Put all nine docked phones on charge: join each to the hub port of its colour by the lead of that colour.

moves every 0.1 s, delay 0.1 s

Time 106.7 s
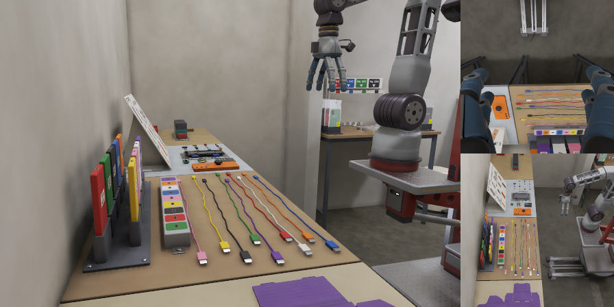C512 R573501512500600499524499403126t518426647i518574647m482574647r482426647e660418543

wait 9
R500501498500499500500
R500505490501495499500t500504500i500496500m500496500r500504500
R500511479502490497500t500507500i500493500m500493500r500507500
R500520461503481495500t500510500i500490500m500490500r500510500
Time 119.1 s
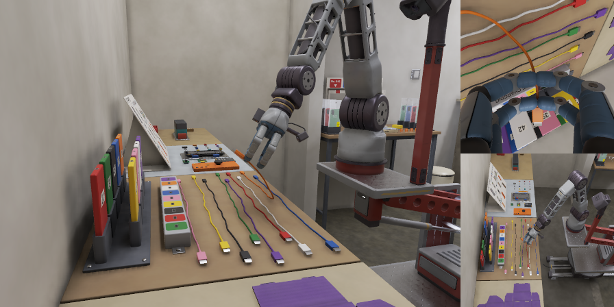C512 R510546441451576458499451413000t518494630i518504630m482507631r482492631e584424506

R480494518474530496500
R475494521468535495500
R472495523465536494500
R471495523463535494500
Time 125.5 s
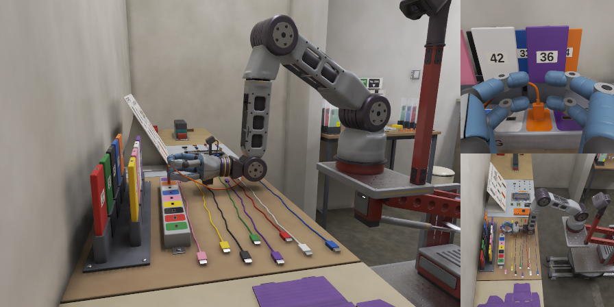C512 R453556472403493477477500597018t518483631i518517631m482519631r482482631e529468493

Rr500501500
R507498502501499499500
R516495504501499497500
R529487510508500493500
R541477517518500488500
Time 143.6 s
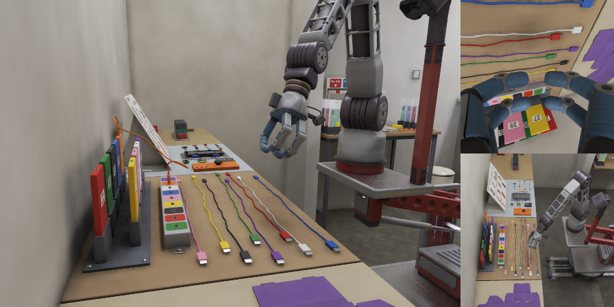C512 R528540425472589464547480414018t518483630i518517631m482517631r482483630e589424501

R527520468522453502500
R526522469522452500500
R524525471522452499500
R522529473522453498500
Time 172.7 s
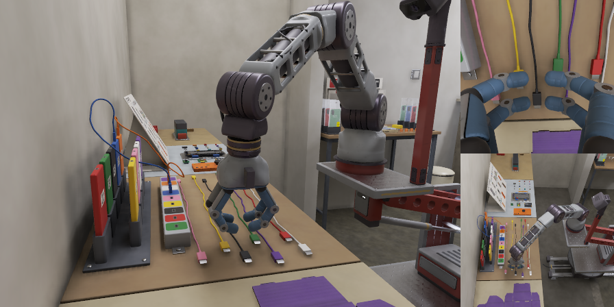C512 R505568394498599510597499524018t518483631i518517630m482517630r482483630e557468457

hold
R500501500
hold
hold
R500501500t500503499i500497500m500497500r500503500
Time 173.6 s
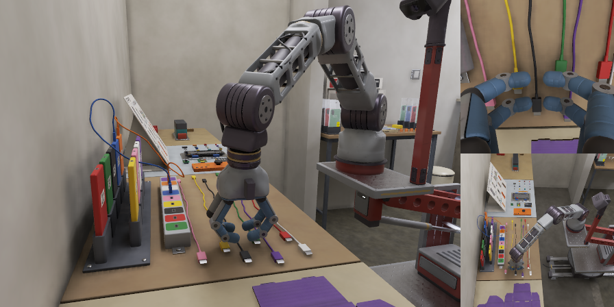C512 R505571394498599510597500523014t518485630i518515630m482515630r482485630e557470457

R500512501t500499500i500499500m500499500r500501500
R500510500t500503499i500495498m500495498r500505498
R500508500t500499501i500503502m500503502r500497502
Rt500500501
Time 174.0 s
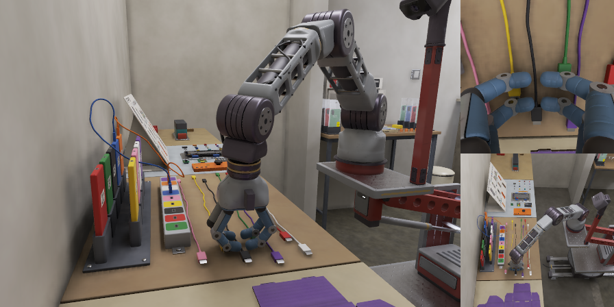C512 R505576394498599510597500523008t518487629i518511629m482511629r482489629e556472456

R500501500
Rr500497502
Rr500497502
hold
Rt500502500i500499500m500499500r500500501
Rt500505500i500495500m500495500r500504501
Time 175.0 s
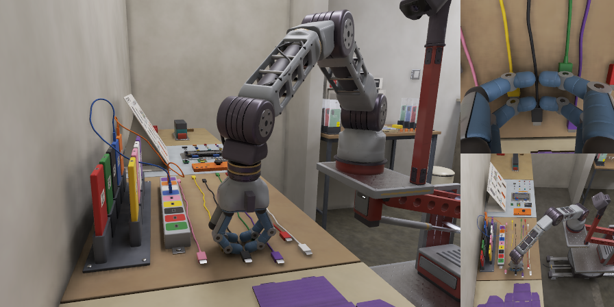C512 R505576394498599510597500523002t518491630i518509630m482510630r482491630e556472455

Rt500504500m500498500r500502500
Rt500504500i500495500m500500499r500499500
Rt500504500i500494499
Rt500505500
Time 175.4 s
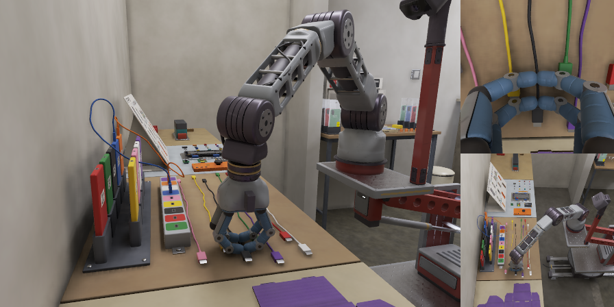C512 R505576394498599510597500523000t518494631i518507632m482508631r482492631e556472455

Rt500506499i500494498
Rt500504496i500492495m500495498r500506497
Rt500505495i500491494m500494497r500507497
Ri500490494
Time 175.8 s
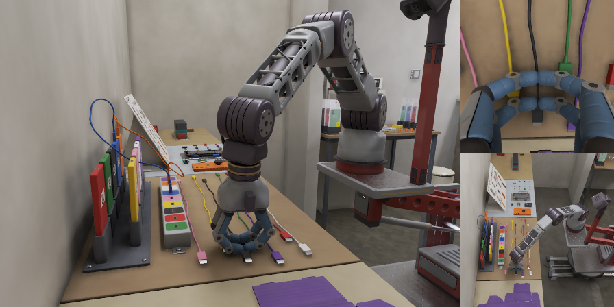C512 R505576394498599510597500523000t518495632i518506633m482508630r482492630e556472455

Ri500490494m500493497r500507497
Rt500506496r500508496
Rt500507496i500489494m500491496
Rt500507495i500488493m500491495r500509495
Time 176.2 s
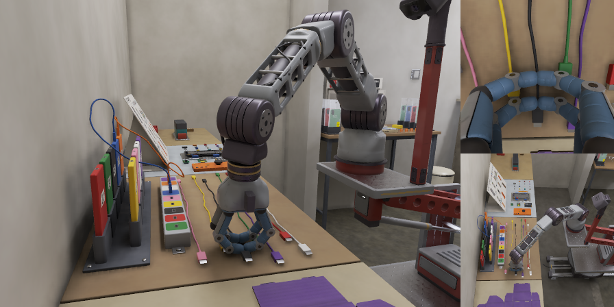C512 R505576394498599510597500523000t518495632i518506632m482507631r482493631e556472455

Rt500508495i500487492m500490494r500510494
R500499500m500489494r500511494
R499491502t500509494i500486491m500489493r500512493
R498478505501499502500i500485490m500488492
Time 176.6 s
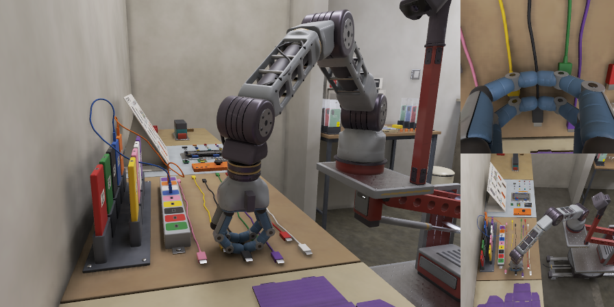C512 R505575394498599510597500523000t518495631i518505632m482507631r482493631e556471456

R496461512505493508500t500510494i500484490m500487492r500513492
R493450519510486516500t500510493i500484489m500486491r500514491
R490451524516479525500t500511492i500483488r500515490
R486459527520474530500m500485490
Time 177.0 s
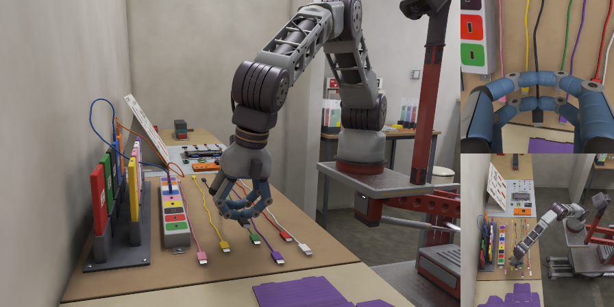C512 R501556402473594521589517541000t518495631i518505632m482507631r482493631e565458460

R484469525521472532500
R483477524521472532500
R483485521520473530500
R482489519519474529500
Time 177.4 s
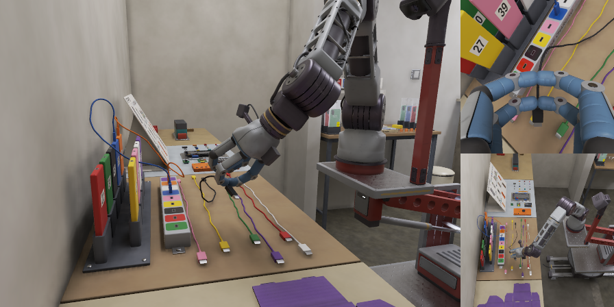C512 R492544413426563524553532579000t518495631i518505632m482507631r482493631e575449464

R480494518518475528500
R479496517517476528500
R476500515518475528500
R471505513518475528500
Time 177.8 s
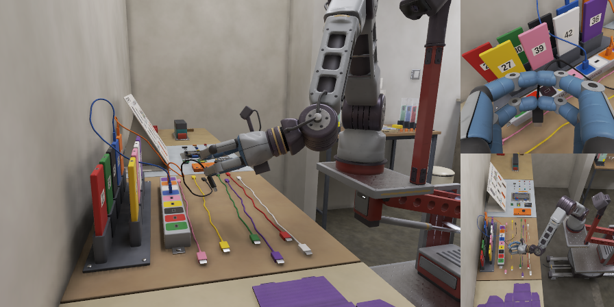C512 R483541419404528507514525596000t518495631i518505632m482507631r482493631e574449464

R468512510516477525500
R467518505512482520500
R471519502508488513500
R479516500504494507500
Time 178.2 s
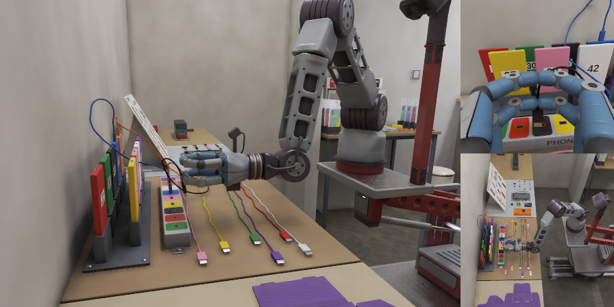C512 R468546421402495479479501598000t518495631i518505632m482507631r482493631e554463464

R488509499
hold
hold
R500500500
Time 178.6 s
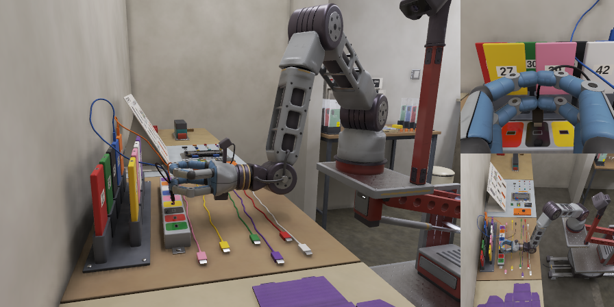C512 R465549421403493477477500597000t518495631i518505632m482507631r482493631e551467463

hold
R500501500
R500504500
R501506500
R501506499
R501506499
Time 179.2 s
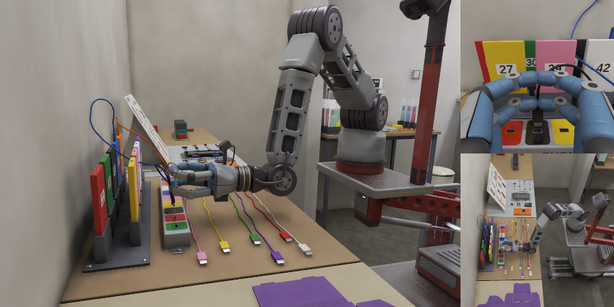C512 R465550421403493477477500597000t518495631i518505632m482507631r482493631e551468463

R500505500
R499504500
R498503500
R499503500
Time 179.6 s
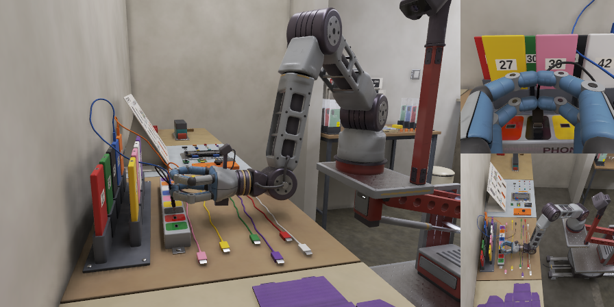C512 R465552421403493477477500597000t518495631i518505632m482507631r482493631e550470462

R499503500
R500503500
R501504500
R502504500
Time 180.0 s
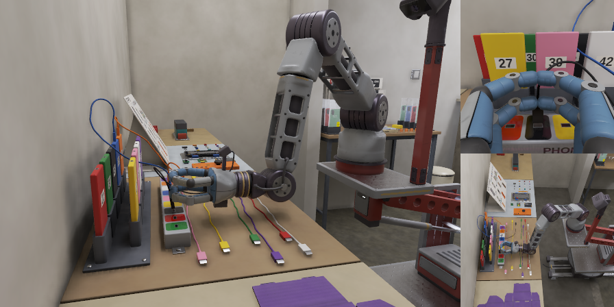C512 R465553421403492477477500597000t518495631i518505632m482507631r482493631e550471462

R502506501
R502507501
R501509500
R501511500
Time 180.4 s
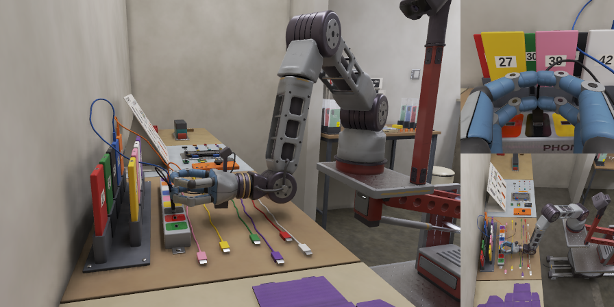C512 R465554421403492477477500597000t518495631i518505632m482507631r482493631e550471461

R501511501
R500511500
R500513500
R500515500
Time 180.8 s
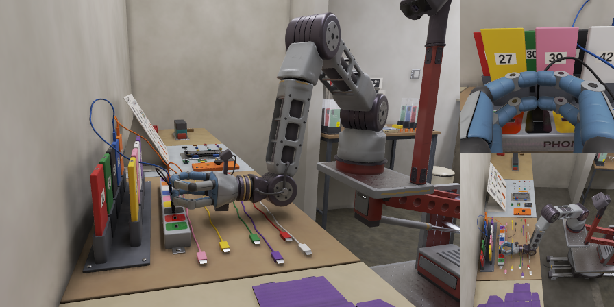C512 R466555421403492477477500597000t518495631i518505632m482508631r482493631e549473461

R499501500500500500500
R500501500501500499500
hold
hold
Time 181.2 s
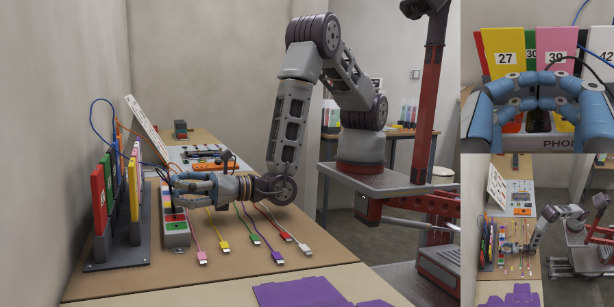C512 R466555421403492477477500597000t518495631i518505632m482508631r482493631e549472461

hold
hold
R500500500
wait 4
Rt500509493i500485489m500487491r500513491
R500501500t500501496i500495494m500496495r500504495
R500501500500500499500t500491499i500507498m500506499r500494499
Rt500488501i500512499m500509500r500490500
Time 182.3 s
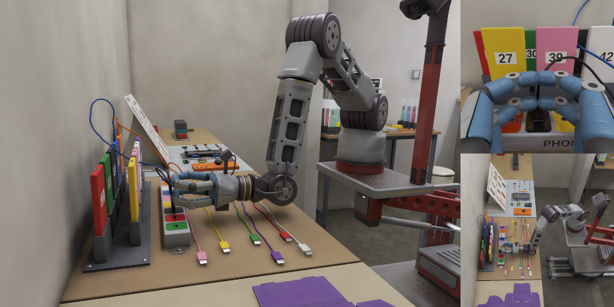C512 R466555421403492477477500597000t518494630i518505630m482508630r482492630e549472461

Rt500490501m500510501r500489501
Rt500495500m500509501r500491501
Rm500504501r500496501
Rm500500501r500500501
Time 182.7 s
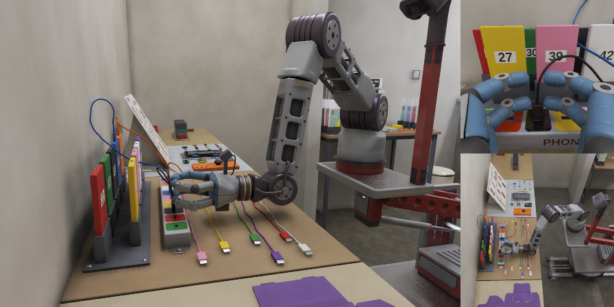C512 R466556421403493477477500597017t518483631i518516630m482517630r482482630e550472461

Rm500499500r500502500
hold
R505498502501499500500
R514496504502498499500m500499500
R526489512499501495500
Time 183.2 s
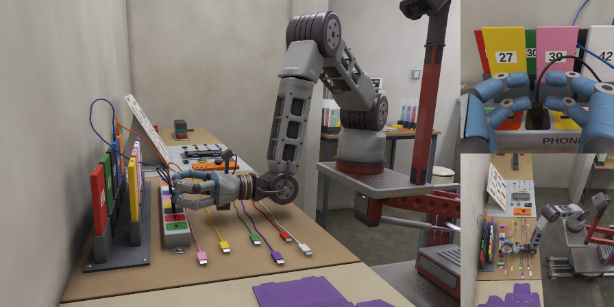C512 R468555422403494476476499597018t518483630i518517630m482518630r482483631e551470461

R537481523493508491500
R536477532483516488500
R525480537473525487500
R514484538466531488500
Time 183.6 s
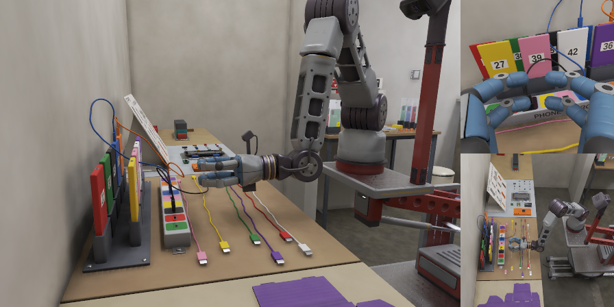C512 R481548432401505491492518598018t518483630i518517630m482517631r482483631e561458464

R508488536463533490500
R504491534462534492500
R502493531462534494500
R499495530462534496500
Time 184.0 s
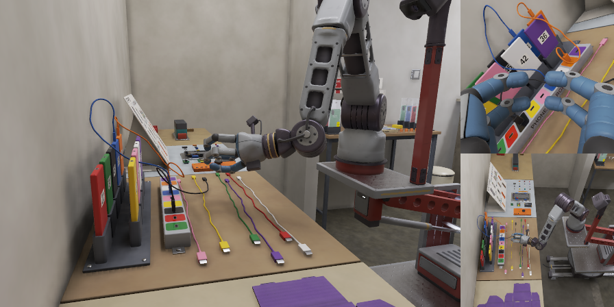C512 R484543449408525529539563567019t518483630i518517630m482517631r482483631e569448469

R498497530463535498500
R497498529464536499500
R497499528465536499500
R496500527466536500500
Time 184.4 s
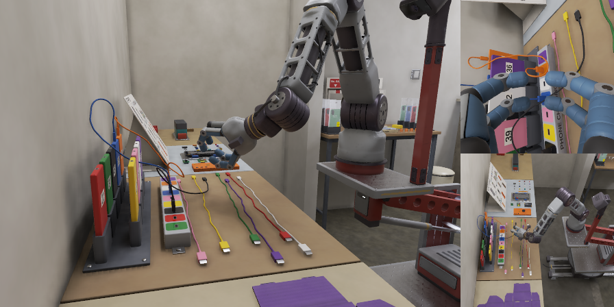C512 R484543464434555552558580490019t518483630i518517630m482517631r482483631e568441480

R496501527466537501500
R495502527468538502500
R495503527469539502500
R496506527470540502500
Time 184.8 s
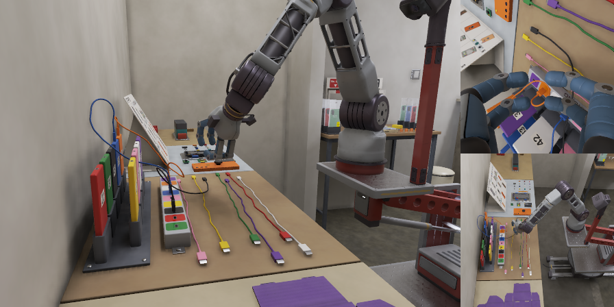C512 R483545475462579548532560427019t518483630i518517630m482517631r482483631e564437491

R496506527471541502500
R496509526473542501500
R496510526475542500500
R496512525476543500500
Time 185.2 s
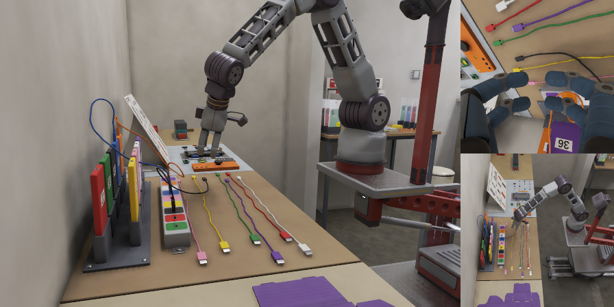C512 R482548484482593531483529406019t518483630i518517630m482517631r482483631e561435500

R496515524477544500500
R496519522479545498500
R497523521480545497500
R498527518483540496500
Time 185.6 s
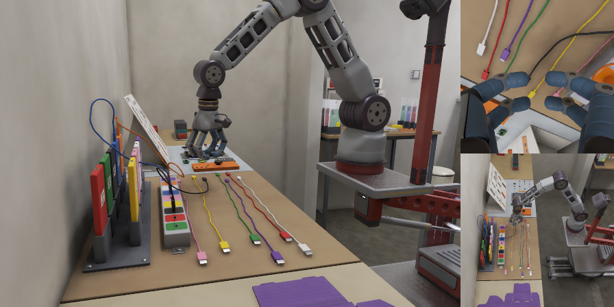C512 R480557494498600502421499438019t518483630i518517630m482517631r482483631e553437514

R498532513488531495500
R498530507493519495500
R500522503498508496500
R500513501500502498500
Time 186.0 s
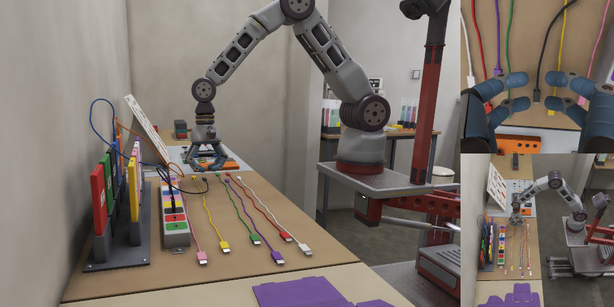C512 R479569498503599490406500466019t518483630i518517630m482517631r482483631e545442517

hold
hold
hold
R501505498500502500500
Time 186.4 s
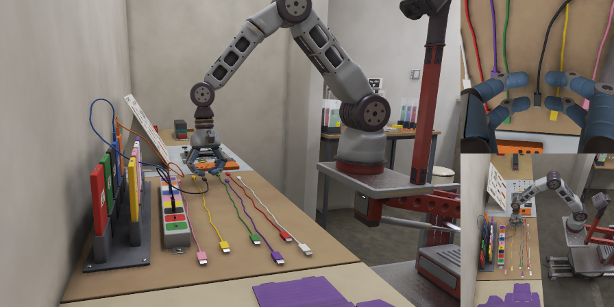C512 R479570498504599490406500467019t518483630i518517630m482517631r482483631e544443517

R500509497500505500500
R500512498500505500500
R500512499
R500511500
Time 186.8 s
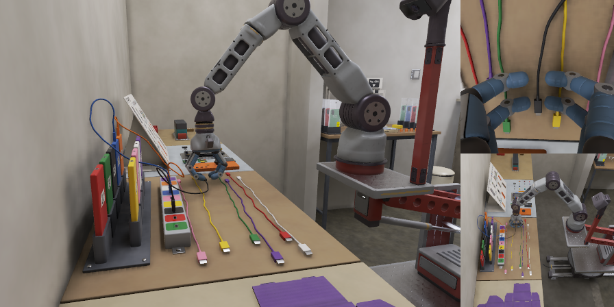C512 R479575497503599490404500472019t518483630i518517630m482517631r482483631e542445516

R500507500
R500503500
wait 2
Rt500503500i500497500m500497500r500503500
Rt500505500i500495500m500495500r500505500
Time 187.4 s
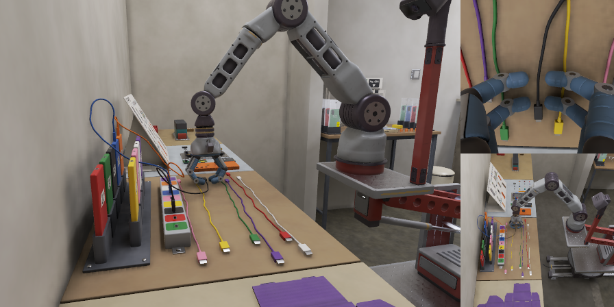C512 R479577497503599490404500472018t518483630i518517630m482517630r482483630e541446516

hold
Rt500504500i500495500m500495500r500505500
Rt500503500i500495500m500495500r500505500
Rt500503500i500495500m500495500r500505500
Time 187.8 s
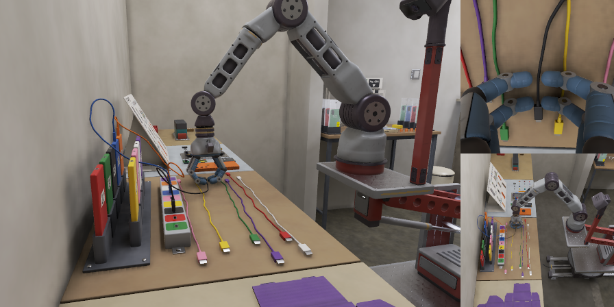C512 R479577497503599490404500472007t518488630i518512630m482511630r482489630e541446516

Rt500503500i500495500m500495500r500505500
Rt500504500i500495500m500495500r500505500
Rt500504500i500495500m500501500r500500499
Rt500504500i500495500m500501499r500500499
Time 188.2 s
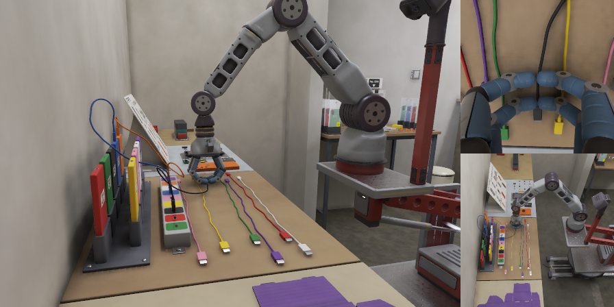C512 R479577497503599490404500472000t518492631i518507631m482508631r482492631e541446516

Rt500505500i500494500
Rt500505499
Rt500506499
Rt500502497i500496497m500499499r500501499
Rt500505495i500491494m500494497r500506497
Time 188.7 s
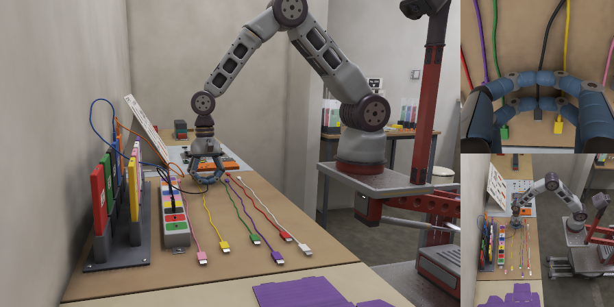C512 R479576497503599490404500472000t518494633i518505633m482509630r482492630e541446516

Rt500509493i500486490m500489494r500511494
Rt500510493i500485490m500488493r500512493
Ri500484490m500488493r500512493
Rt500511493i500484489m500487492r500513492
Ri500483489m500486492r500514492
hold
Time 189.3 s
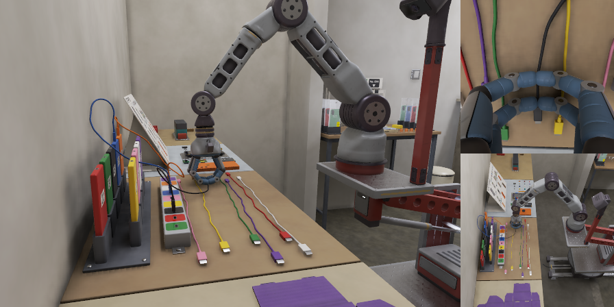C512 R479577497503599490404500472000t518494631i518505632m482508630r482493630e541446516

hold
Rr500514491
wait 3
R500490498500500502500
R501477495499500505500
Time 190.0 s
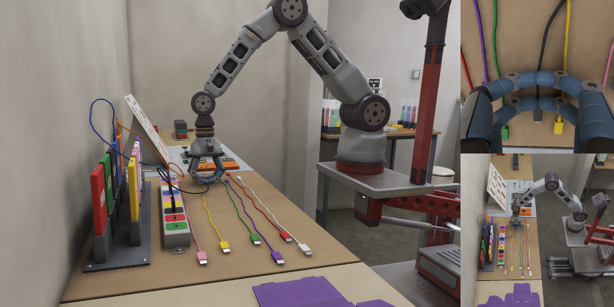C512 R479575497502599490404499472000t518494631i518505632m482508630r482493630e542445516

R503458487497505511500
R503445479495511517500
R501438472492518523500
R498443469488522525500
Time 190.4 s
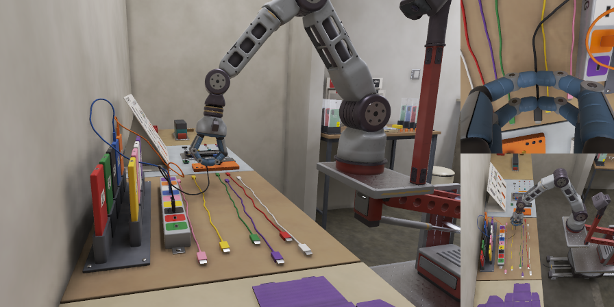C512 R479553489477596485404475488000t518494631i518505632m482508630r482493630e562431517

R497456473487519521500
R496471479489513515500
R495479483490511512500
R494479483490511511500
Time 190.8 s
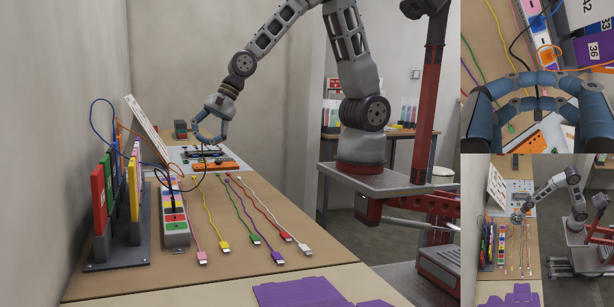C512 R477538479449583478414452516000t518494631i518505632m482508630r482493630e576424517

R493478481488511512500
R488471471481515515500
R482465462473519519500
R474463456467519520500
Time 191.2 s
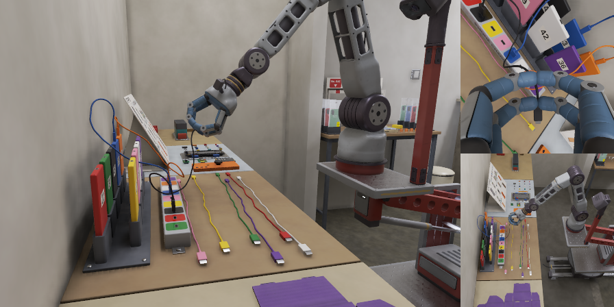C512 R471525467427562471433444549000t518494631i518505632m482508630r482493630e580423515

R468466453464518520500
R460472453462516520500
R454480454461514520500
R446491458463511519500
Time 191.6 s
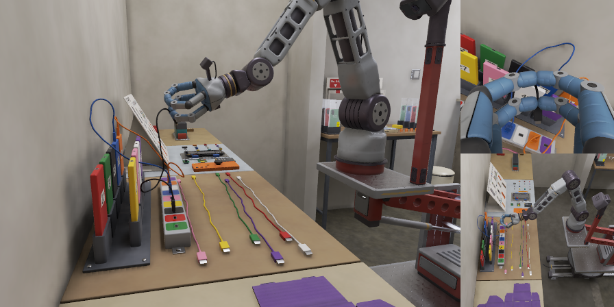C512 R454511447407521469463469588000t518494631i518505632m482508630r482493630e568431502

R442500462466509518500
R447511471475506514500
R457518479485503510500
R471519489493502506500
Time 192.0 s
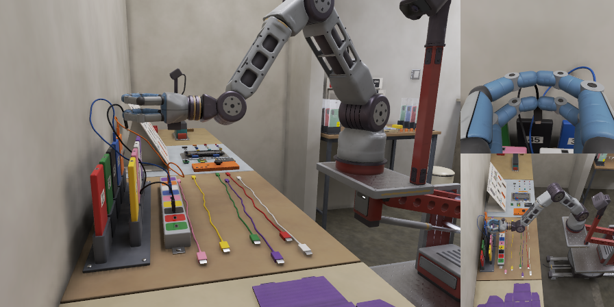C512 R433513434403492476476498597000t518494631i518505632m482508630r482493630e548451487

R484517495
R494508498
hold
R499501500
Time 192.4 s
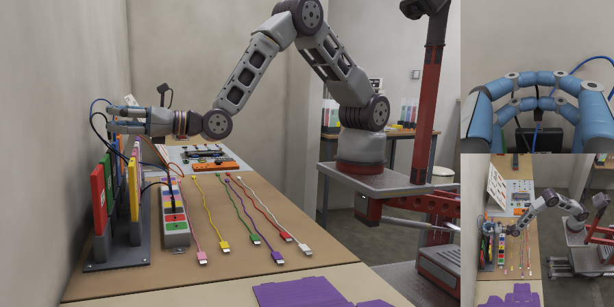C512 R428517433403489477477500597000t518494631i518505632m482508630r482493630e543456484

hold
hold
hold
R503500496499500504500
R506501493498500508500
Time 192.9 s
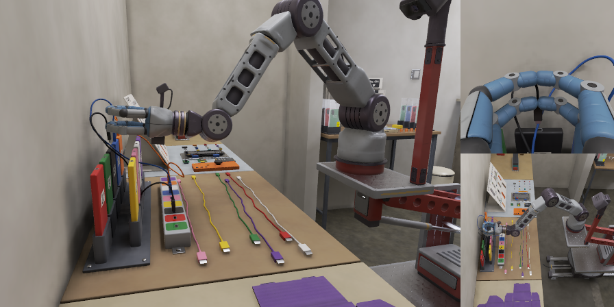C512 R428517433403489477477500597000t518494631i518505632m482508630r482493630e543457484

R504507494498500506500
R501509499499500503500
R499508503
R498503507
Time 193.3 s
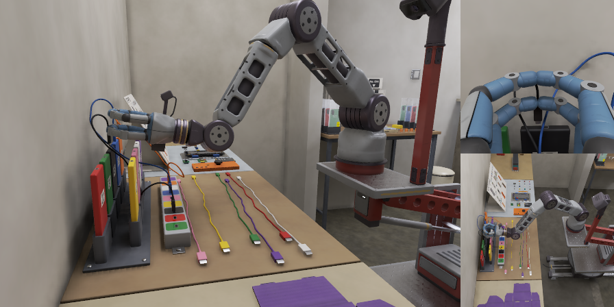C512 R430520431404481477477500597000t518494631i518505632m482508630r482493630e541461481

R498500509
R498500509
R499499504
R500499498
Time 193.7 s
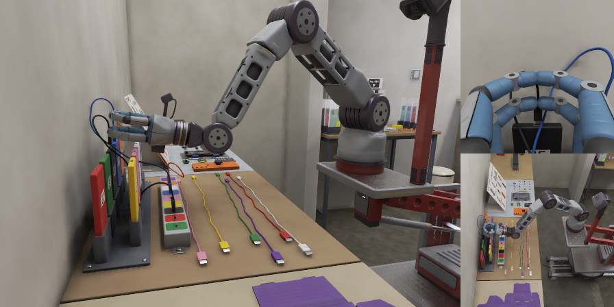C512 R429520435404481477477500597000t518494631i518505632m482508630r482493630e540461483

R501498496
R501499497
R501499498
hold
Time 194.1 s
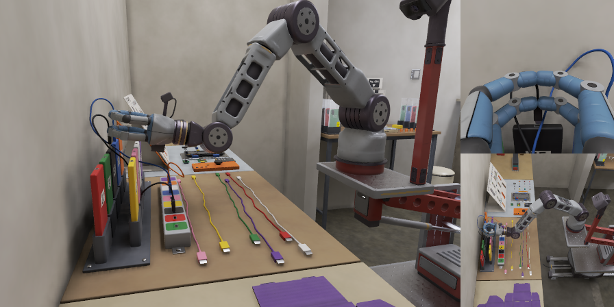C512 R429520433405481477477500597000t518494631i518505632m482508630r482493630e540461482

hold
hold
R500496501
R499493502
R499494505
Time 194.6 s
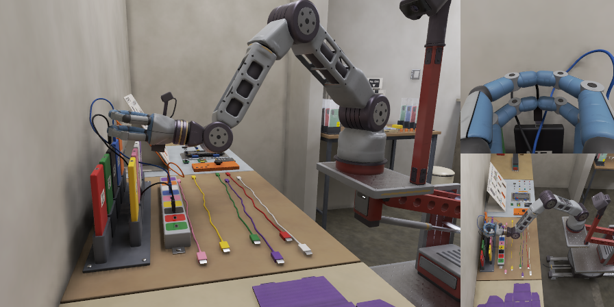C512 R429519433405481477477500597000t518494631i518505632m482508630r482493630e541460483

R498498508
R498501509
R498503508
R499506505
